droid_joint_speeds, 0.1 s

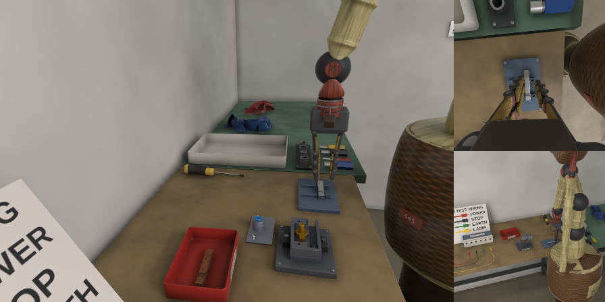R joints 31 -1 46 118 2 17 87, 327 -176 63, 0 1 -100, -87 50 1, 26. Torso joints 264. Camera 753 448 412, -22 -91 -36, -97 25 -4

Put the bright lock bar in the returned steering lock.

[0.23, 0.06, 0.01, -0.06, 0.00, 0.00, -0.23, 0.80, 0.000]
